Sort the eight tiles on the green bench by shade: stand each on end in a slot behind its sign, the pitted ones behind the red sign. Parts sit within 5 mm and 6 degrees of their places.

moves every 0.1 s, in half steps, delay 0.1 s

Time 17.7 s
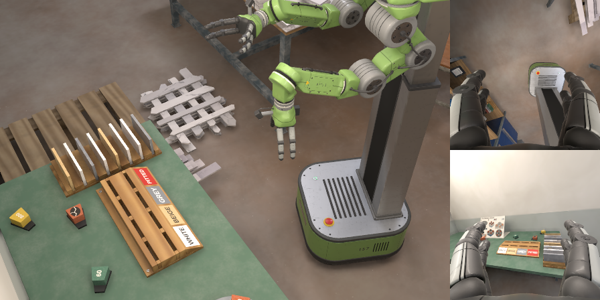C547 R487770623431491429428510569126t518426647i518574647m482574647r482426647e598798697 L530829567500600500489500599126t518574647i518426647m482426647r482574647e597792594

R508516496510496499500t500502500i500498500m500499500r500501500 L499498488500496500500
R516536491522492497500t500507500i500493500m500493500r500507500e500512500 L499498472500492500500e494496496
R525564489536488494500t500512500i500488500m500488500r500512500e498520500 L502498452500486500500e485500485
R533590488550482493500t500511500i500489500m500489500r500511500 L506498430500480500500
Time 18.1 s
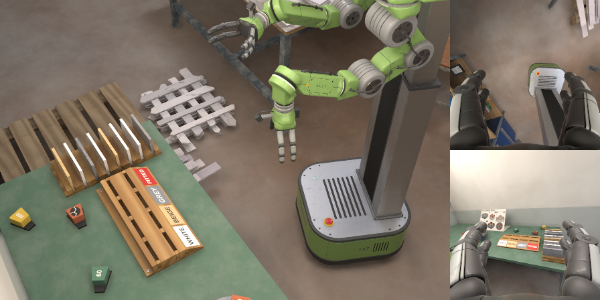C547 R490779621434504425425501566118t518433647i518567647m482567647r482433647e598800697 L530829561500600500483500598126t518574647i518426647m482426647r482574647e595792592

R540610498560478491500t500509500i500489500m500489500r500511500 L517500411500472500500
R545616512563478489500t500506500i500489500m500489500r500511500 L533498400498468502500
R548616530563480487500t500505500i500489500m500489500r500511500 L555498393498464500500
R548610546563480485500t500505500i500489500m500489500r500511500 L574498392498460500500
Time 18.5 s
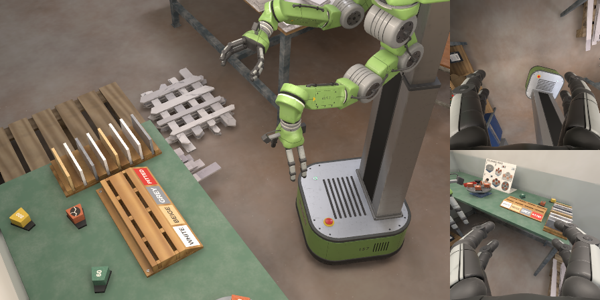C547 R499805623448544427415481549094t518443647i518553647m482553647r482447647e601799698 L537829539500600501460499592126t518574647i518426647m482426647r482574647e593791585

R549604560563480485500t500506500i500489500m500489500r500511500 L593498395498458500500
R548598572563482483500t500507500i500489500m500489500r500511500 L609498402498456500500
R547588586563484483500t500508500i500489500m500489500r500511500 L622498412498456498500
R547574594561484483500t500509500i500489500m500489500r500511500 L628500423498456498500
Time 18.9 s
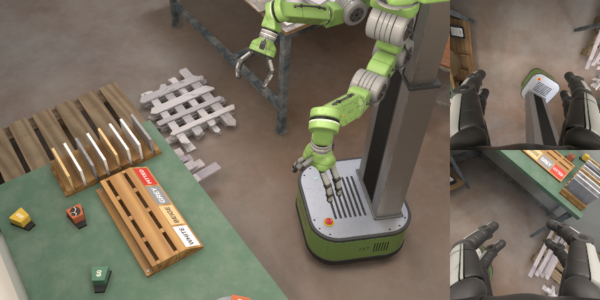C547 R510828639464579450407474525073t518451647i518541647m482541647r482459647e602796699 L559829517500600501433499574126t518574647i518426647m482426647r482574647e597789579

R543558594557488483500t500509500i500488500m500488500r500512500 L631500437496456498500
R537540592551490485500t500509500i500488500m500488500r500512500 L632498451496458498500
R537520594551490483500t500510500i500493500m500493500r500511500 L624496465498462498500
R539506602553490483500t500512500i500494500m500494500r500506500 L613498476498466498500
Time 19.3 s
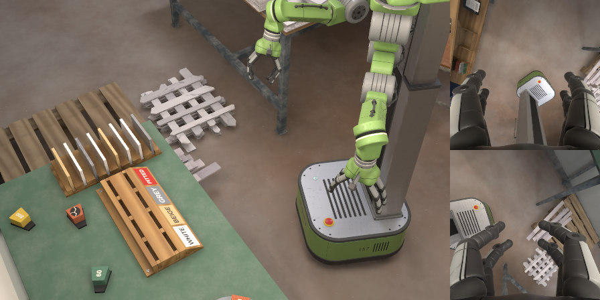C547 R520838661478596483403479506049t518462647i518528647m482528647r482472647e603794699 L587829506499600501413499549126t518574647i518426647m482426647r482574647e604789577

R538500612557490481500t500512500i500496500m500496500r500504500 L597498485498470498500
R538500618559490481500t500503499i500494499m500494499r500506499 L580498492500476498500
R534500608555490481500t500510497i500483495m500483495r500516495 L556498497500482498500
R529500593547492484500t500504500i500499500m500499500r500500499 L536498500500488498500
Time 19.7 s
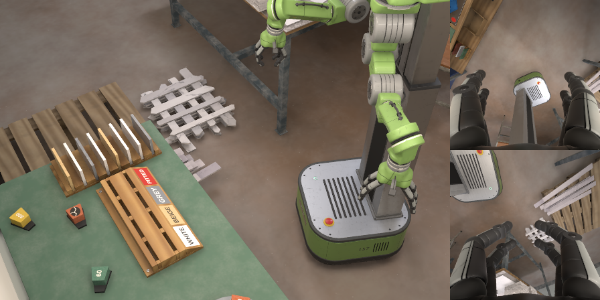C547 R528838686491597522401492492032t518472646i518521646m482521646r482480646e604794699 L604829503499600500405499532126t518574647i518426647m482426647r482574647e608789576

R519500565533496488500t500508499i500493498m500493498r500506498 L518498501
R512500539520498493500t500500501i500508502m500508502r500491502
R505500518510498497500
hold
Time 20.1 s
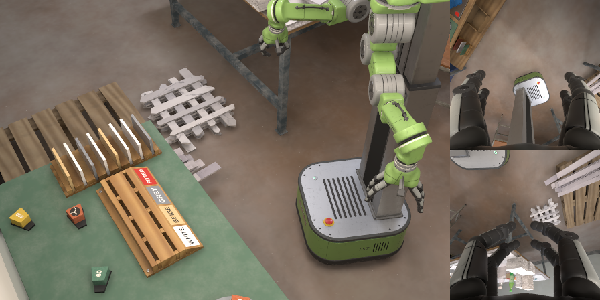C547 R531838696495592538401500488027t518477646i518520646m482521646r482479646e605794700 L606829503500600500405500530126t518574647i518426647m482426647r482574647e609789576

Rr500497501
L502500502
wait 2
R500502502
hold
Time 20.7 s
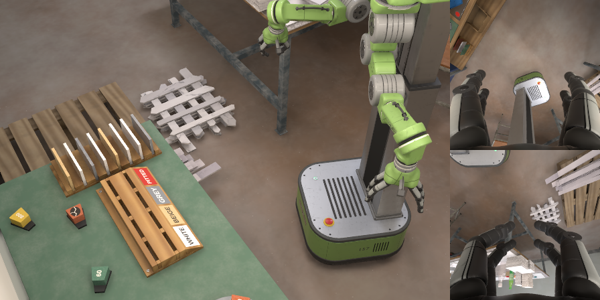C547 R531838696495592539401500488030t518477646i518523646m482523646r482476647e605794700 L607829503500600500405500530126t518574647i518426647m482426647r482574647e609789576

L500496502
R500500502
hold
L502500502
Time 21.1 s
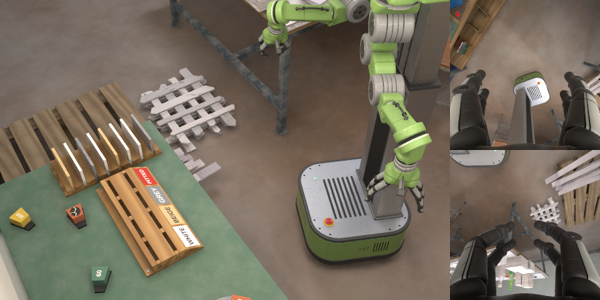C547 R531838696495592539401500488030t518477646i518523646m482523646r482476647e605794700 L606829503500600500405500530126t518574647i518426647m482426647r482574647e609789576

R500496502 L502496502
R500484502e498486498 L502482502e500490500
R502468502e498472498 L500466502e500472500
R502454502e496460498 L500452502e500460500
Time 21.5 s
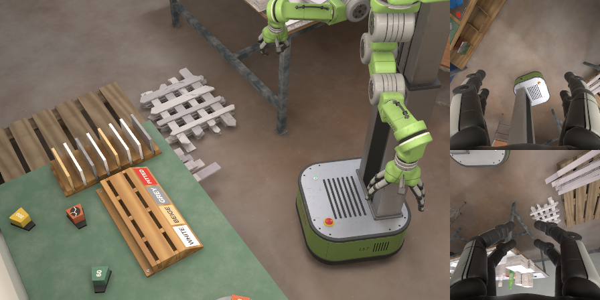C547 R531834696495592539401500488030t518477646i518523646m482524646r482476647e604791700 L606825503500600500405500530126t518574647i518426647m482426647r482574647e609786576

R500454502e496458498 L502454502e500458500
R500456502e496458498 L502456502e500460500
R502460502e498460500 L500458502e500460502
R502460500e498458500 L500458502e500460502
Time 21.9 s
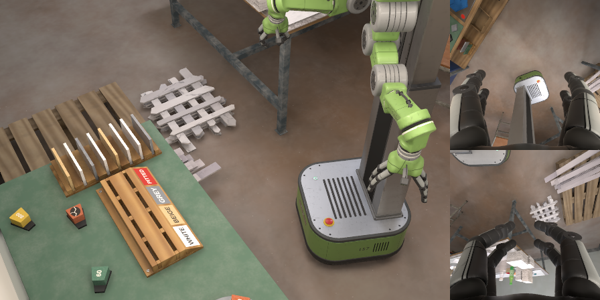C547 R531824696495592539401500488030t518477646i518523646m482524646r482476647e604782700 L607815503500600500405500530126t518574647i518426647m482426647r482574647e609777576

R500462500e498458500 L500462502e500460502
R500470502e500462500 L500470502e500464504
R500484504e500478500 L502484502e500480502
hold
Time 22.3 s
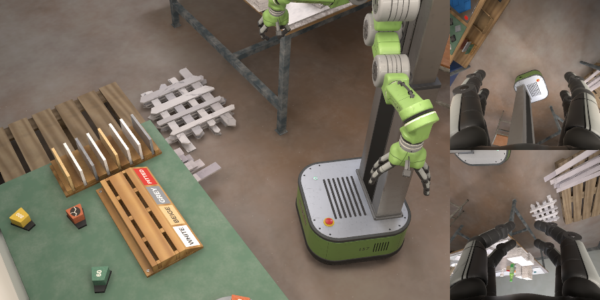C547 R531818696495592539401500488030t518477646i518523646m482524646r482476647e604775700 L607809503500600500405500530126t518574647i518426647m482426647r482574647e609770576

L500498502
hold
hold
hold
B503500501
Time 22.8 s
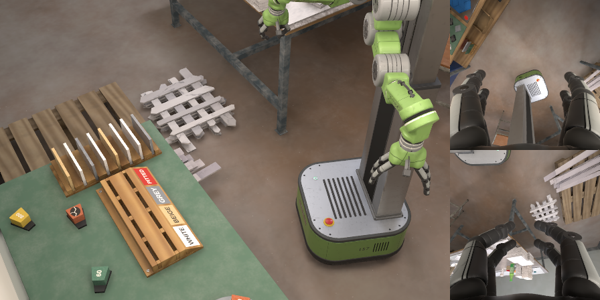C547 R531818696495592539401500488030t518477646i518523646m482524646r482476647e604775700 L606809503500600500405500530126t518574647i518426647m482426647r482574647e609770576

B508501504
B515503508
B522504511
B529505514
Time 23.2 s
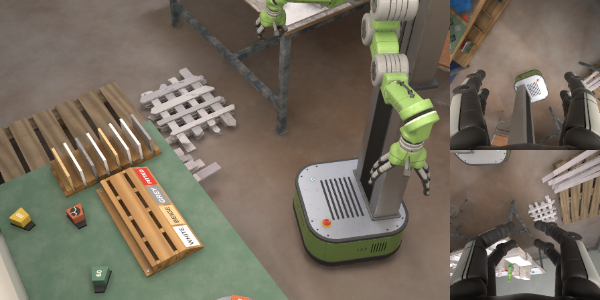C547 R525818693494592538401499486030t518477646i518523646m482524646r482476647e597775697 L605809501500600500404499528126t518574647i518426647m482426647r482574647e604770574

B535506517
B540508520
R498500500 B545509523
B549509525
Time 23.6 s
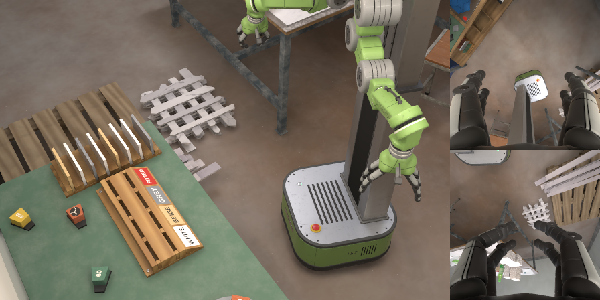C547 R505818682492592538402499480030t518477646i518523646m482524646r482476647e578775690 L596809495500600500402500522126t518574647i518426647m482426647r482574647e592770568

B553510527
B557511529
B560512530
B561512531
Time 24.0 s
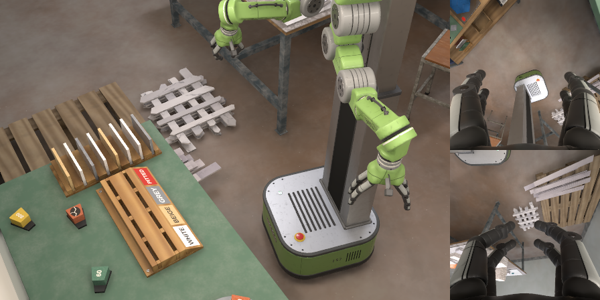C547 R479818663489592537404499472030t518477646i518523646m482524646r482476647e551775679 L586809485500600500401500514126t518574647i518426647m482426647r482574647e576770557

B562512532
B562512531
B562512531
B561512531
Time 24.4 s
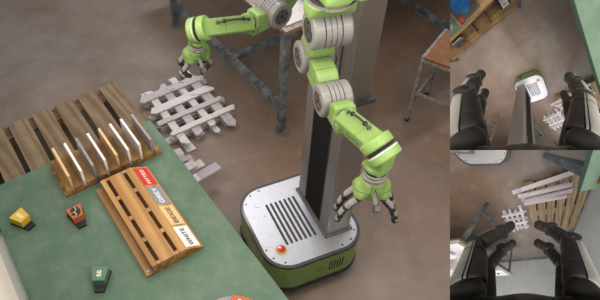C547 R452818640485592536407500463030t518477646i518523646m482524646r482476647e522775662 L575809473500600500400500504126t518574647i518426647m482426647r482574647e558770544

B559512530
B556511528
B553510526
R504498502500500500500 B549509525
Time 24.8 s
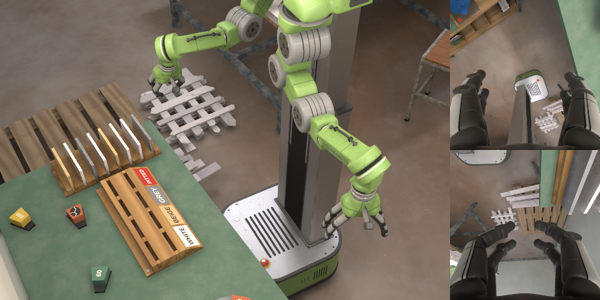C547 R429818617482592535411500455030t518477646i518523646m482524646r482476647e497775645 L567809461500600501400500495126t518574647i518426647m482426647r482574647e544770531

B544508523
B538507519
B533506516
B527505514
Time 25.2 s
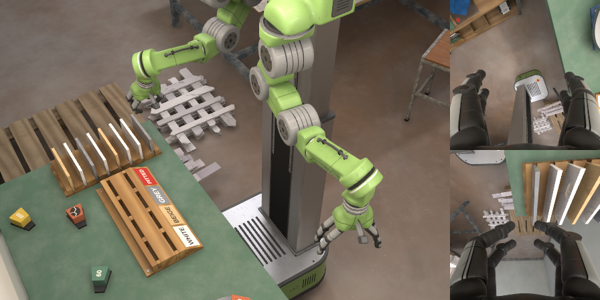C547 R415818599480592534414500449030t518477646i518523646m482524646r482476647e481775632 L562809453500600501401500489126t518574647i518426647m482426647r482574647e534770521

B520504511
B514502507
R502500506 B507501503
hold
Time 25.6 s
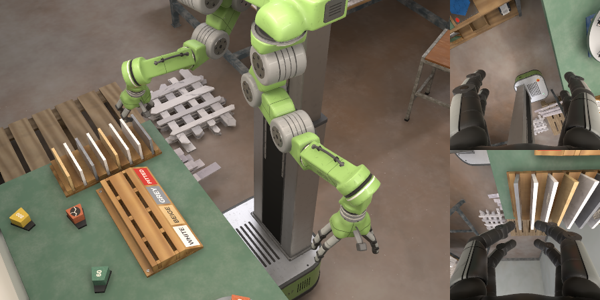C547 R409818593480592533415500447030t518477646i518523646m482524646r482476647e475775627 L560809449500600501401500487126t518574647i518426647m482426647r482574647e531770517

hold
hold
hold
hold
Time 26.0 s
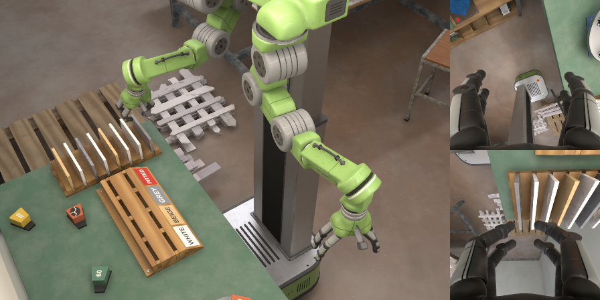C547 R410818593479592533415500447030t518477646i518523646m482524646r482476647e475775627 L561809450500600500401500487126t518574647i518426647m482426647r482574647e531770517

R496502498498500500500
R494510498490498501500e506518506
R492520496484496503500e510538507 Le500502498
R493532486480498497500e502544500 Le500498500
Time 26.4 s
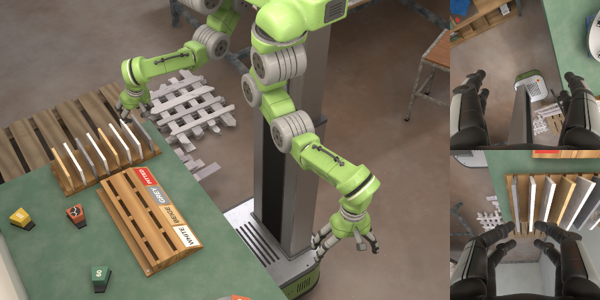C547 R409821592478594527416496446030t518477646i518523646m482524646r482476647e476779628 L560809450500600500401500487126t518574647i518426647m482426647r482574647e531770517

R497540474479500489500e491530488
R500544464483502481500e481512479
R502540460487504479500e475502475
R501528472491502486500
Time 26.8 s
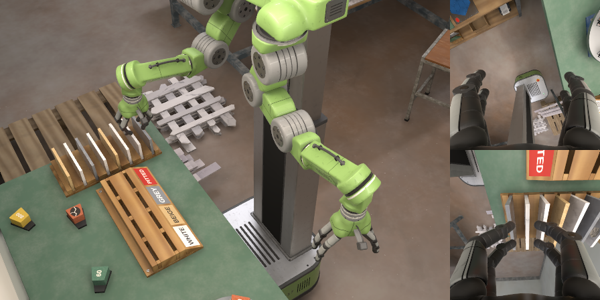C547 R409830584490598515415500448030t518477646i518523646m482524646r482476647e472783624 L560809450500600500401500487126t518574647i518426647m482426647r482574647e531770517

R501520490494500494500
R502512500
R500506504
R500502504498500500500
